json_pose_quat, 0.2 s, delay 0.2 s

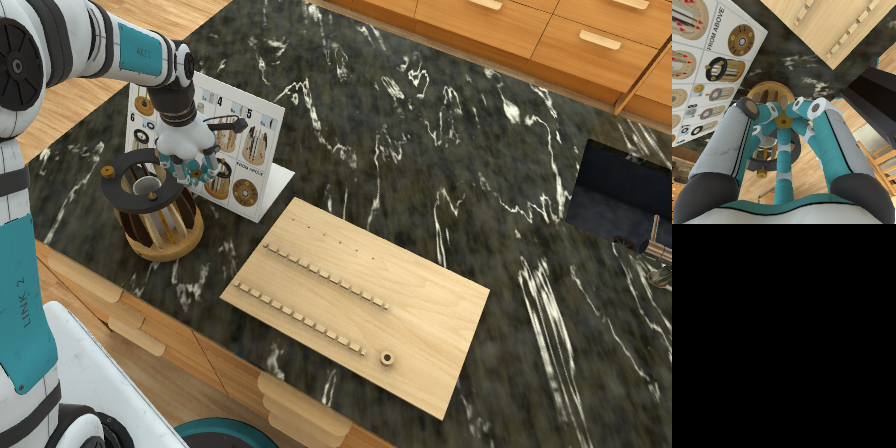R 480 334 258, -1 -1 -100, -100 6 0, 19, tips 0 -18 147, 16 -6 146, 10 14 147, -10 15 147, -17 -5 147. Base. Camera 205 -214 954, 45 32 -83, 66 -75 7
{"arm": {"position": [0.480, 0.334, 0.258], "rotation": [0.005, 0.686, -0.728, 0.002], "gripper": 0.019, "thumb": [0.000, -0.018, 0.147], "index": [0.016, -0.006, 0.146], "middle": [0.010, 0.014, 0.147], "ring": [-0.010, 0.015, 0.147], "little": [-0.017, -0.005, 0.147]}, "base": [0.000, 0.000, 0.000]}

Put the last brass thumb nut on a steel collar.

{"arm": {"position": [0.421, 0.367, 0.274], "rotation": [0.006, 0.875, -0.483, -0.002], "gripper": 0.004, "thumb": [0.000, -0.010, 0.143], "index": [0.008, -0.001, 0.142], "middle": [0.003, 0.005, 0.141], "ring": [-0.005, 0.004, 0.141], "little": [-0.003, -0.001, 0.140]}}
